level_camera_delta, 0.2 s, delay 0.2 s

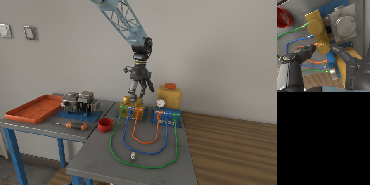R 20 313 761, 0 100 -1, 53 1 85, 44, tips 0 -35 176, 30 125 157, 0 33 178, -30 124 157. Camera 457, 3 35 94, 100 -8 0

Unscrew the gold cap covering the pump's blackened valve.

R500500500500505500501t500500500i500500500m500500500r500500500
